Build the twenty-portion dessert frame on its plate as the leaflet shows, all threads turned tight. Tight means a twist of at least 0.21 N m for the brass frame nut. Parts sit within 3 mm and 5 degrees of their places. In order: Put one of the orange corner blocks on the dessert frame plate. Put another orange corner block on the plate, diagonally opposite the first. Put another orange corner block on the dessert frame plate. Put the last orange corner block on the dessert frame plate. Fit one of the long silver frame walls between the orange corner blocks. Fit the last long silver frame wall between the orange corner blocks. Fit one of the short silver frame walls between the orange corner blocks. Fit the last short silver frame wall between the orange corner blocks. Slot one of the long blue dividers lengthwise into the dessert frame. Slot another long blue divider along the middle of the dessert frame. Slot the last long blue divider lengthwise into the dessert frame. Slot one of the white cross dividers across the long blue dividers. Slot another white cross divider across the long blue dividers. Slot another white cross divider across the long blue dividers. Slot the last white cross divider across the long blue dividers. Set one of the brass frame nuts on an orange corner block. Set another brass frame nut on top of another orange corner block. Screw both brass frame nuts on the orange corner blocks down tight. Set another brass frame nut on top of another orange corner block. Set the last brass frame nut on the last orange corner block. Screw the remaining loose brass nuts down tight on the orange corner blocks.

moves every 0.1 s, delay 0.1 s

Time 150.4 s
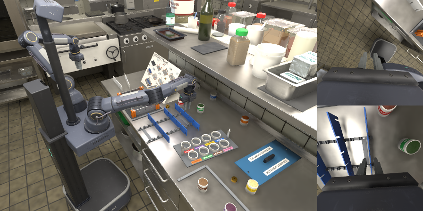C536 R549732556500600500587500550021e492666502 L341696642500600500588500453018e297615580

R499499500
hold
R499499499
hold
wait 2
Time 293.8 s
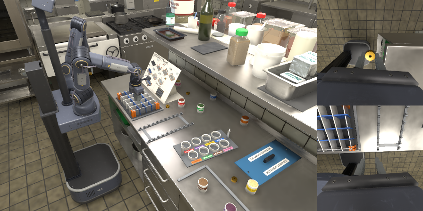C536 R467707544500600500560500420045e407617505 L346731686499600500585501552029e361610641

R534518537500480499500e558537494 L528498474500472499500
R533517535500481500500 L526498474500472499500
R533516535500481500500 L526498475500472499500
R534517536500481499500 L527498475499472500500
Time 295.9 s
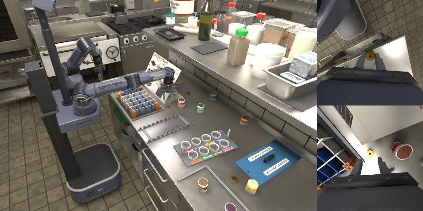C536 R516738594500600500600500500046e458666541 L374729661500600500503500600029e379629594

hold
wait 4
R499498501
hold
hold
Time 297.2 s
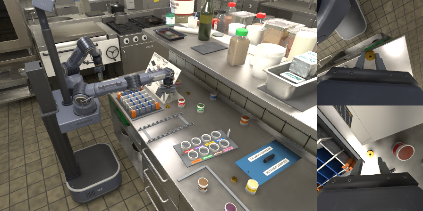C536 R515742594500600500600500500046e459670541 L374729661500600500503500600029e379629594

R500525501
R499521500
R498516500
R498511500
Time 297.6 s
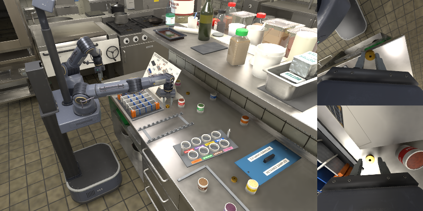C536 R516752594500600500600500500046e460675542 L374729661500600500503500600029e379629594

hold
R499500500
R499499500500499500475
hold
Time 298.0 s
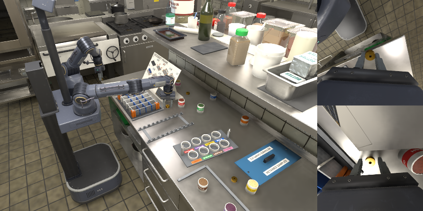C536 R516755594500600500600500500046e460676542 L374729661500600500503500600029e379629594

hold
hold
hold
hold
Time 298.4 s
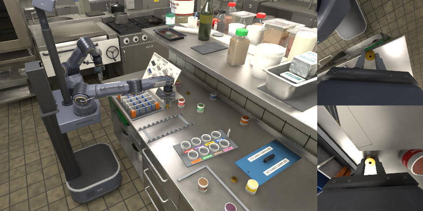C536 R516755594500600500600500501029e460676542 L374729661500600500503500600029e379629594

R499498500500500500491
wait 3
R499489500 L508500499
R499478500 L520500497500499500500e505512490
R498466500 L532500494500498500500
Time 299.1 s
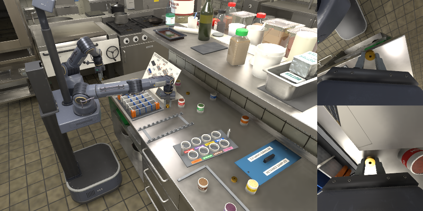C536 R516752594500600500600500501029e460674542 L377729660500600500503500600029e380632592

R497459500500499500500 L543501492500498500500
R494459499500491500500 L549501491500498500500
R490468497500482500500 L551501491500498499500
R486479496500475500500e497489486 L553500490500498499500e511517494
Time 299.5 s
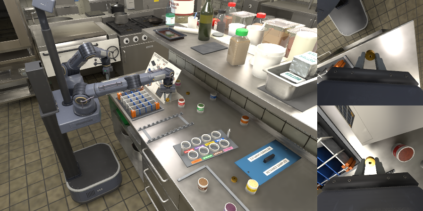C536 R514736594500600500599500510029e458664539 L397730657499600500499500600029e383639587

R484489496500471500500e498494485 L552500491500498499500e513518497
R484495495500469500500e498496486 L552501491500498499500e514517501
R483497496500468500500e498497486 L553501491499498499500e515517504
R484498496500469500500 L551500491499498499500e515517506
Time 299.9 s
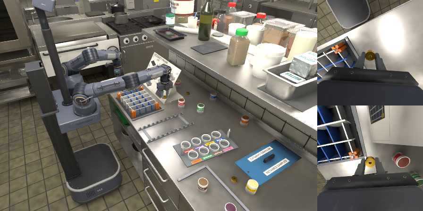C536 R508731592500600500585500552029e456661532 L420731652499600500496500600029e389647586

R484499496500469500500 L552501491500497499500
R483499496500468500500 L552501491
R483499496500469500500 L548500492500498499500
R483499496500469500500 L543500494
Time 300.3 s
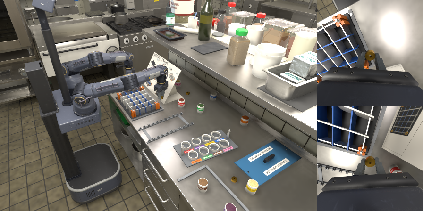C536 R501732590500600500551500586029e455660527 L443731648499600500493500600029e395654590

R484499495500469500500 L535501495500498499500
R484499495500469500500e498502488 L522504497
R484499496500470500500e499503489 L511506499
R486499497500475500500e499502492 L503504500e504507502
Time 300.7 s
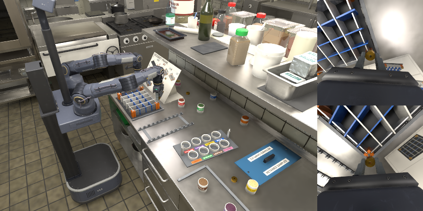C536 R495732588500600500507500600029e454659521 L457733645499600500491500600029e399658595

R489500497500480500500e499502494
R492504498500487500500
R494505499500492500500
R497503500 L499499501
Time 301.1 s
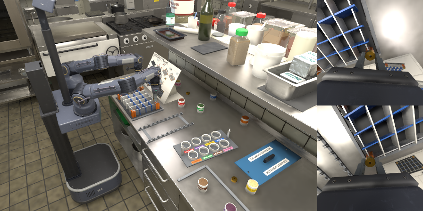C536 R491733587500600500480500598029e453660519 L457734645500600500491500600029e400659594

R498501500500499500500
hold
hold
hold
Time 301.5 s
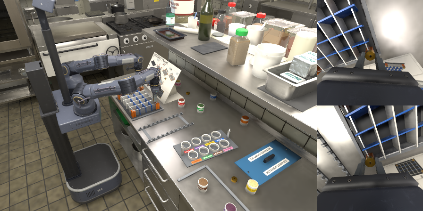C536 R491734586500600501478499598029e453660519 L457734645500600500491500600029e400659594

hold
hold
L498499501
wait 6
R503500502 L502500501
R506502503 L506501502
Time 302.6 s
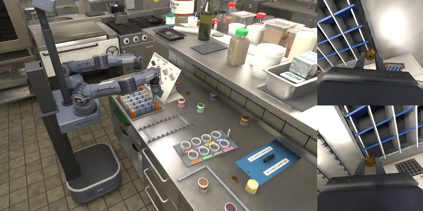C536 R491734586500600501478499598029e454661519 L457734646500600500491500600029e400659595

R507503503499500499500 L508503502
R507502503 L507503501
R505502502 L503503501500500499500
R502503500 L501504501
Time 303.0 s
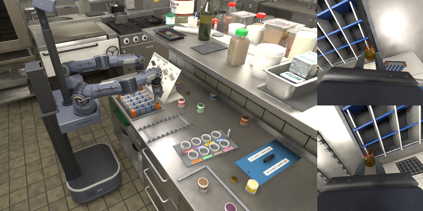C536 R494735588500600500478500598029e455662522 L461735646500600500491500600029e402661597

R499504500 L499505500
R498505500 L499505500
R498505501 L499504501
R499505501 L499504501
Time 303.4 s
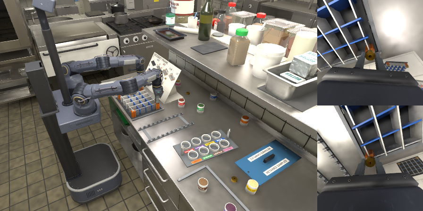C536 R495738588501600500478500598029e455663522 L461738646500600500491500600029e402662597

hold
hold
hold
hold
R500499501500524500500e500500501 L498500500500524500500e501499501
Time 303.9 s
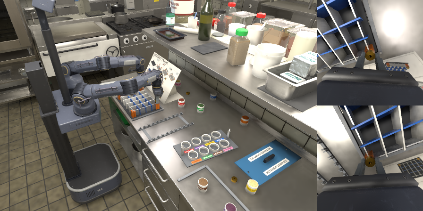C536 R495739588500600499478501598029e455664522 L461739646500600500491500600029e402662597

R500499501501549500500 L498500500500549500500
R500499501501557499500 L498500500500557500500
R500499500500558499500e498493504 L498500500501558500500e500493506
R500499500500559499500 L498500500501558500500
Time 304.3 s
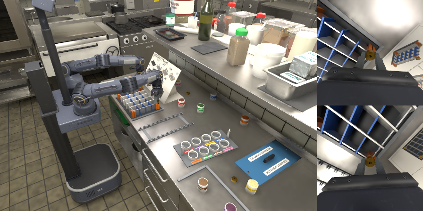C536 R495739588500600500553500585029e455661523 L461739646500600500564500576029e402658599

R500499500500560499500 L498500500500559500500
R500499500500558499500e498492505 L498500501500557500500e500491509
R500499500500558499500 L498500501500558500500
R500499500500557500500 L498500501500557500500e500492510
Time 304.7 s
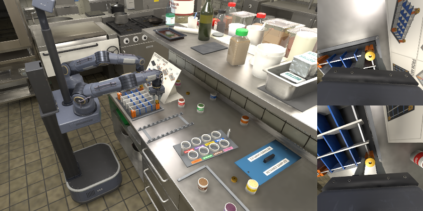C536 R495739588500600500599500512029e454657525 L461739646500600500600500498029e401653602

R499499500500558500500 L499500501500558500500
R499499500500559499500e498492506 L499500501500559500500
R499499500500559500500 L499500501500559500500
R499499500500559500500 L499500501500558500500e499492512
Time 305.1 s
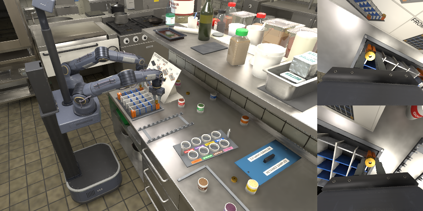C536 R495739588500600500572500431029e452653528 L461739646500600500562500422029e400648608

R499499500500558500500 L499500501500557500500
R499499500500558500500 L499500501500559500500
R499499500500557500500e497493508 L499500501500557499500e498492514
R498499500500559500500 L499500500500558499500
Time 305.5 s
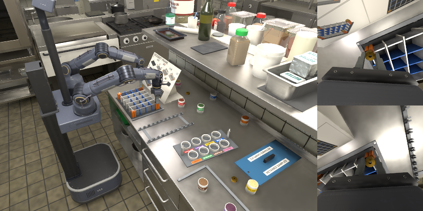C536 R495739588500600500492500400029e451648531 L461739646500600500480500402029e399644613

R498499500500557500500 L499500500500557500500
R498499501500558500500e497493509 L499500500500559500500
R498499501500558500500 L499500500500558500500
R499499501500557500500 L499500500500557500500e499496515
